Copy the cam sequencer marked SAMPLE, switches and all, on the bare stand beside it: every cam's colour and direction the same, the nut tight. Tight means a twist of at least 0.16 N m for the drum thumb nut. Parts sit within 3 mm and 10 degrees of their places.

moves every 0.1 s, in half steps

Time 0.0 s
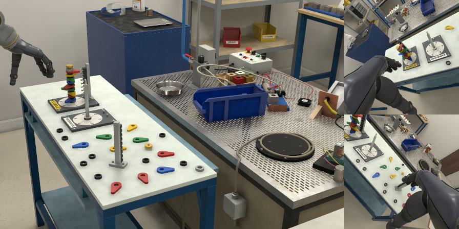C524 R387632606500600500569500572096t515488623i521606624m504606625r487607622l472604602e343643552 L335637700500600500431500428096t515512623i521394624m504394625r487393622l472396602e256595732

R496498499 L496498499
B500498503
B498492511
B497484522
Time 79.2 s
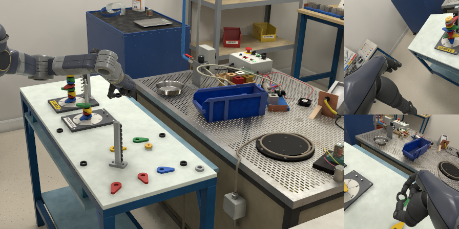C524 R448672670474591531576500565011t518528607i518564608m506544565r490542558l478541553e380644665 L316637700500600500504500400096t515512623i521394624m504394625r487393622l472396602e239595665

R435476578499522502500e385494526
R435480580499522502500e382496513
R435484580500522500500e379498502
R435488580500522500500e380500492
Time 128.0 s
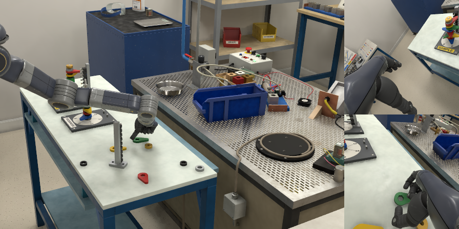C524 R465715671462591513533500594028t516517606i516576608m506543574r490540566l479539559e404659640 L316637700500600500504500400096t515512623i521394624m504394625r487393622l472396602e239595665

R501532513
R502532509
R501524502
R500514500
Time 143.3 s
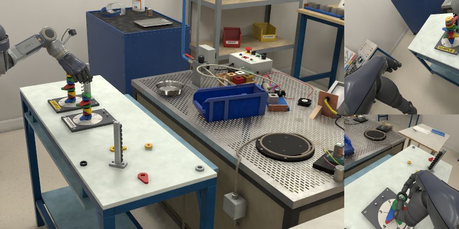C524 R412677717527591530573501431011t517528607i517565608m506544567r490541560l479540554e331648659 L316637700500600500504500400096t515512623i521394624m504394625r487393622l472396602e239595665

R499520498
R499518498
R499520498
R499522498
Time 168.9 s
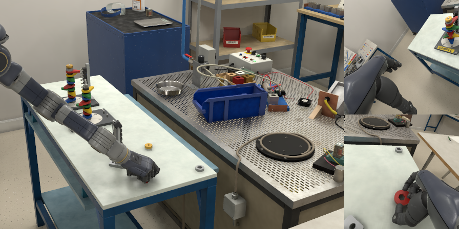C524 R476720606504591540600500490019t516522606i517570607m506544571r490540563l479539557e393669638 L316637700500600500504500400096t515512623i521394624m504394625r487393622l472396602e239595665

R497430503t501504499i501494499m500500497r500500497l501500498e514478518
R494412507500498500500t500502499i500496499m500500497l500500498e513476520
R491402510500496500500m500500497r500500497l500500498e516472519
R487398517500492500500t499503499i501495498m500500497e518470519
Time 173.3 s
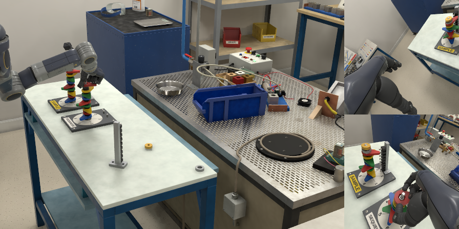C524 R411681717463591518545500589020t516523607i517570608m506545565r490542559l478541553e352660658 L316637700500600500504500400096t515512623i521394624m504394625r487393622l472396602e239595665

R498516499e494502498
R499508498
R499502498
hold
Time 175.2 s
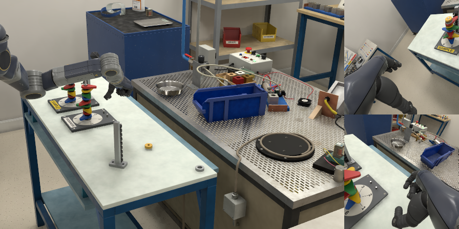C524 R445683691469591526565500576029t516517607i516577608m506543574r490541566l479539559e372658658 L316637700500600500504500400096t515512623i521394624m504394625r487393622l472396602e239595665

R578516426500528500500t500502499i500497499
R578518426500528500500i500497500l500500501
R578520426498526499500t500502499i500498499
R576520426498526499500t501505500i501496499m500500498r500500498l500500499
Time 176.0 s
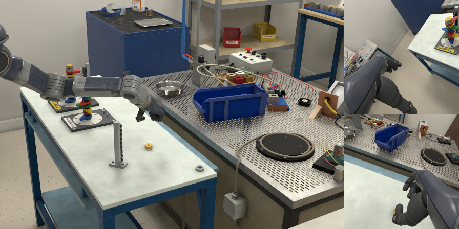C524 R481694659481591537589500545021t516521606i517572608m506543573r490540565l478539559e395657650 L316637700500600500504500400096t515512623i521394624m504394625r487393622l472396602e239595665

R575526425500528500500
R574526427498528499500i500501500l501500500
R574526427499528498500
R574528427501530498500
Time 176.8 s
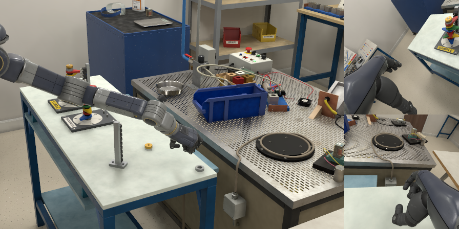C524 R514708629499591541600501500023t516521606i517573608m506544574r490540566l479539559e415653632 L316637700500600500504500400096t515512623i521394624m504394625r487393622l472396602e239595665

R552530448501534498500
R538526461501532498500
R524522473498526499500
R515520483498518499500
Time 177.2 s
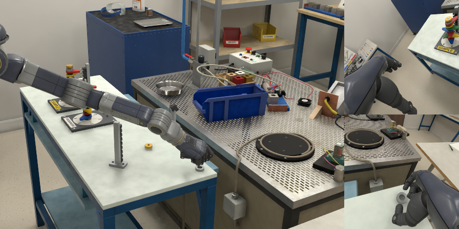C524 R522714621508591540598501479023t516521606i517573608m506544574r490540566l479539559e419652625 L316637700500600500504500400096t515512623i521394624m504394625r487393622l472396602e239595665

R506512493
R499504496501504498500
hold
hold
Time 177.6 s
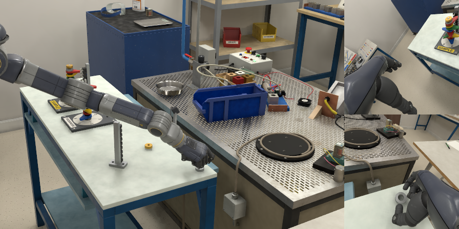C524 R523715620509591540597500477023t516521606i517573608m506544574r490540566l479539559e419653624 L316637700500600500504500400096t515512623i521394624m504394625r487393622l472396602e239595665

R507512498
R514530495
R512530495
R505522497
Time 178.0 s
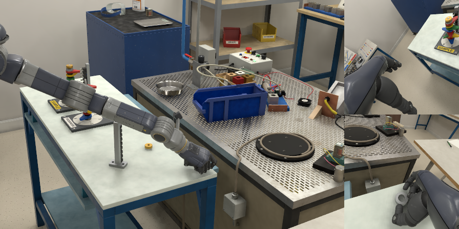C524 R526721620509591540597500477023t516521606i517573608m506544574r490540566l479539559e422652619 L316637699500600500504500400096t515512623i521394624m504394625r487393622l472396602e239595665

R501514498
R496508499t500504500i500496500
R496504499t501505500i501495500
hold
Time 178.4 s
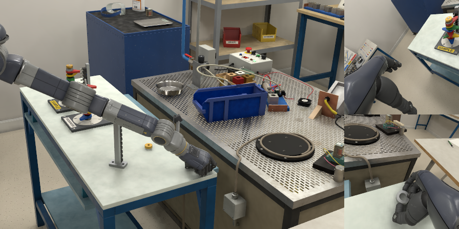C524 R526723620510591540597500477017t517524606i517569608m506544574r490540566l479539559e422653616 L316637700500600500504500400096t515512623i521394624m504394625r487393622l472396602e239595665

Ri501495500
Rt500498500i500499500
Rt499499499i500498499m500500499r500500499
Rt499502499i500497498m500500497r500500497l500500497
hold
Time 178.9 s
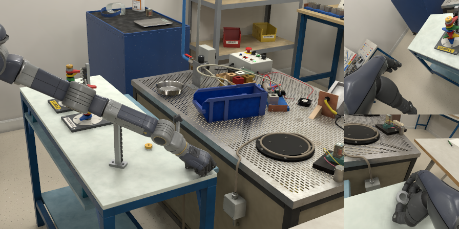C524 R526723620509591540597500477016t517524606i517567607m506544572r490540564l479539558e422653616 L316637700500600500504500400096t515512623i521394624m504394625r487393622l472396602e239595665

Rt500505499i500496499m500500497r500500497l501500497
Ri501495499m500500497r500500497l501501498
R497498497m500500497l501501498
Rt500502499i500496499m500500497r500500497l500500498
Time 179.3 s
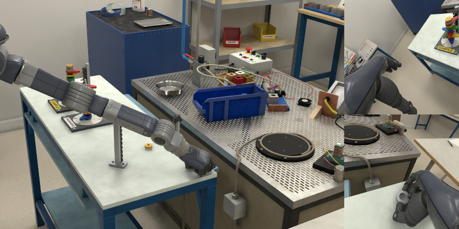C524 R526723620510591540597500477015t517526606i517567608m506544569r490540561l479540555e422653616 L316637700500600500504500400096t515512623i521394624m504394625r487393622l472396602e239595665

R496498499t500501500i500497500m500500497r500501498l500500498
hold
Rm500500499r500501500l500501500
R496494499m500500501l500500501
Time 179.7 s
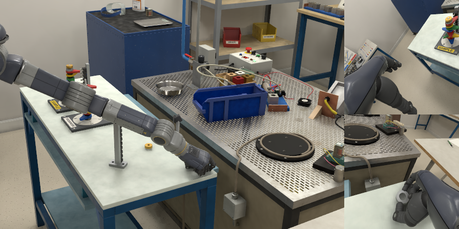C524 R526723620510591540597500477015t517526606i517568608m506544566r490541559l479540554e422653617 L316637700500600500504500400096t515512623i521394624m504394625r487393622l472396602e239595665

R494484500
R485468508
R473452522
R456442533e460506578
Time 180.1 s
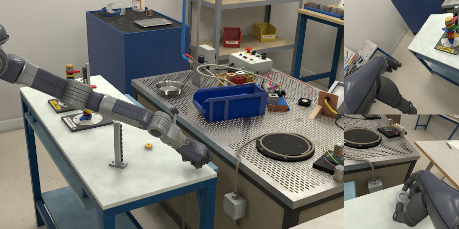C524 R522715623510591540597500476015t517526607i517568608m506544567r490541560l478540554e418654625 L316637700500600500504500400096t515512623i521394624m504394625r487393622l472396602e239595665

R440442546e448508585
R431446556t500502499i501496498
R428448559i501495498m500500499r500501499l500501499
R427452561t500503499m500500498r500501498l500501498
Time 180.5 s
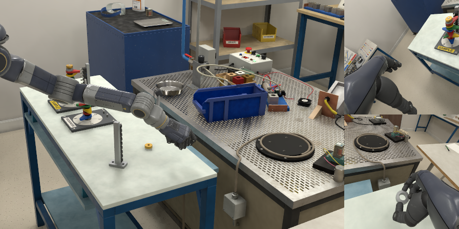C524 R507704636510591540597499476015t517526606i517567608m506544567r490542559l478541554e404656642 L316637700500600500504500400096t515512623i521394624m504394625r487393622l472396602e239595665

R425458560i501495498m500500497
R425460562r500501498l500501498
R422462564m500501498r500501498e426500544
R422464564m500501498e424496541
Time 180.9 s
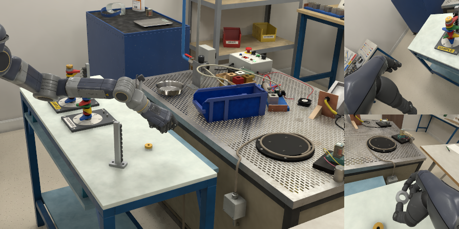C524 R491695649510591540597499476015t517526607i518567608m506544564r490543557l478542552e387658653 L316637700500600500504500400096t515512623i521394624m504394625r487393622l472396602e239595665

R422464564
R422466564
R422466564
R422468566
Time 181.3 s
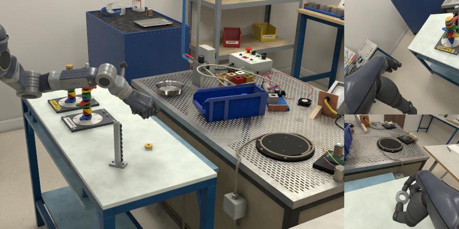C524 R474688664510591540597499476016t517526607i518567608m506545563r490543556l478542551e370658659 L316637700500600500504500400096t515512623i521394624m504394625r487393622l472396602e239595665

R424468566
R422468566
R422470566e425482508
R422472566
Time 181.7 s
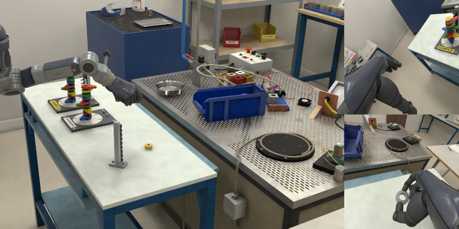C524 R457682678510591540597500476016t517526607i518567608m506545563r490543556l478542551e353656661 L316637700500600500504500400096t515512623i521394624m504394625r487393622l472396602e239595665

R422472566
R420474563t500501499i500497499m500500501r500500501
R420474563m500499503r500499502l501499502
R422476566m500499504r500499503
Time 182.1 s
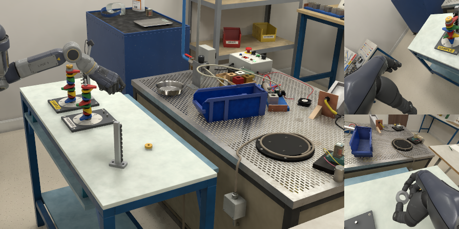C524 R440676693510591540597500476015t517525606i517567608m506544565r490542558l478541552e338654659 L316637700500600500504500400096t515512623i521394624m504394625r487393622l472396602e239595665

R421476568l501499502
R422478566
R422480566e459480491
R423484562
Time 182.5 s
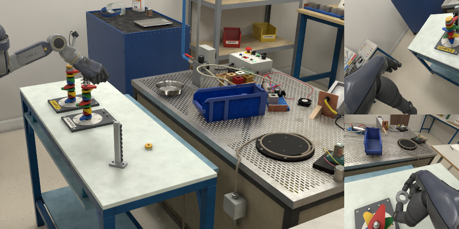C524 R423672708510591540597500476015t517525606i517567608m506544567r490542559l479541554e328651656 L316637700500600500504500400096t515512623i521394624m504394625r487393622l472396602e239595665

R428488557
R444496547
R460504533
R476506518
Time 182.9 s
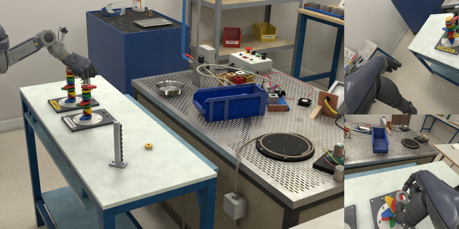C524 R411672717510591540597500476015t517525606i517567608m506544567r490542559l479541554e323650654 L316637700500600500504500400096t515512623i521394624m504394625r487393622l472396602e239595665

R490502508
hold
hold
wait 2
R501500496
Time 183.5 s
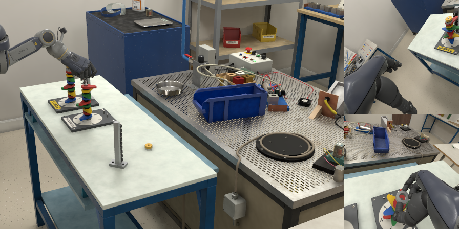C524 R411672718510591540597500477015t517525606i517567608m506544567r490542559l479541554e323650654 L316637700500600500504500400096t515512623i521394624m504394625r487393622l472396602e239595665

hold
R501500496
hold
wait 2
R501508498
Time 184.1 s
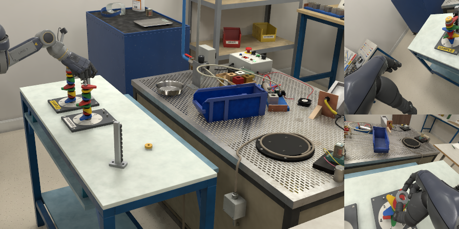C524 R411673718510591540597500477015t517525606i517567608m506544567r490542559l479541554e323650654 L316637700500600500504500400096t515512623i521394624m504394625r487393622l472396602e239595665

R501520498
R501524498
R501522498
R501520498
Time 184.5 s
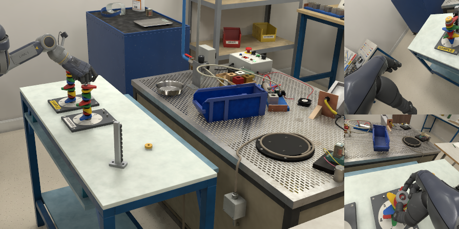C524 R411677718510591540597500477015t517525606i517567608m506544567r490542559l479541554e324652652 L316637700500600500504500400096t515512623i521394624m504394625r487393622l472396602e239595665

R499518498
R499514498
R499512498
hold
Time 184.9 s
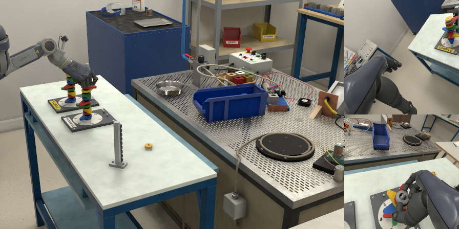C524 R411681718510591540597500477015t517525606i517567608m506544567r490542559l479541554e324654651 L316637700500600500504500400096t515512623i521394624m504394625r487393622l472396602e239595665

hold
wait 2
R499500498i501498499m500500501r500499501l500500501
Rt500501500i500499500r500500501
Rt500499500i500501500m500500499r500501500l500500499
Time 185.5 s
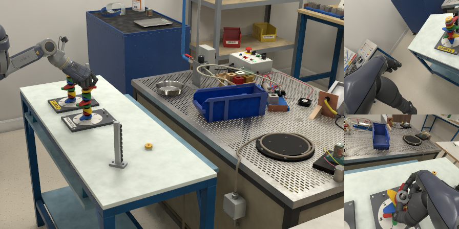C524 R411682718510591540597500477015t517525606i517568608m506544568r490541560l479541554e324655651 L316637700500600500504500400096t515512623i521394624m504394625r487393622l472396602e239595665

R501496498t500497500i500502500m500500499r500501499l500500499
R501486498t500496501i500503500r500500499e498486508
R501474498t499495501i499504500
R499456498t499498500i499504500m500500502r500499502l500500502
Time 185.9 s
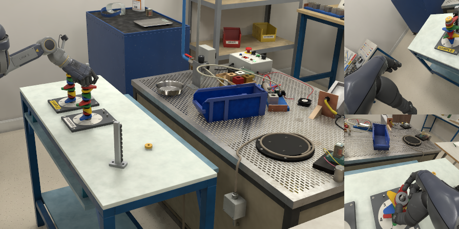C524 R411679718509591540597500477021t517521607i517571608m506544567r490542559l478541554e323652652 L316637700500600500504500400096t515512623i521394624m504394625r487393622l472396602e239595665

R499444498m500500505l500500503
R499462496m500500506r499500503
R501486498m500500505r499500503
R501498498l500500502
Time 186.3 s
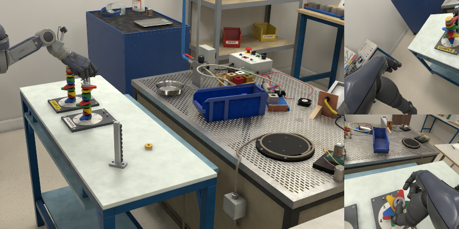C524 R411671718510591540597500477023t516521607i516574608m506544572r490542562l478541556e323649654 L316637700500600500504500400096t515512623i521394624m504394625r487393622l472396602e239595665

Rr500500502
Rm500500501r500500502
Rt501498504i500503505m500500505
Rt502490513i501513514m499504523r500499501l501499501
Rt501478517i503524516m498526543
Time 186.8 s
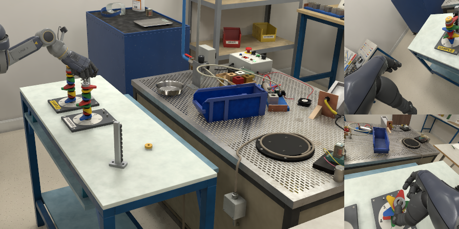C524 R411671718510591540597500477028t517518612i516578615m506543581r490541565l478540558e323649654 L316637700500600500504500400096t515512623i521394624m504394625r487393622l472396602e239595665

Rt500471512i505527510m499552545r500499501
Rt500477504i505515503m499553528l500499501
Rt498488499i505505500m502539509
Rt498496499i503502500m502519500
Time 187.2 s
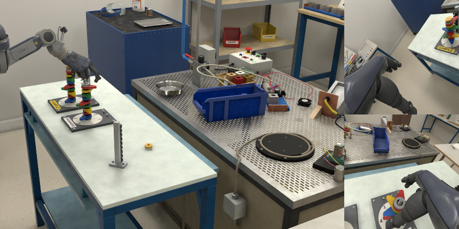C524 R411671718510591540597500477096t517489624i522602626m505598626r490540566l478539559e323649654 L316637700500600500504500400096t515512623i521394624m504394625r487393622l472396602e239595665

hold
hold
R504484495498502501500t500513501i500491501m500491500
R511470489496504501500t500511501i500484501m500488500
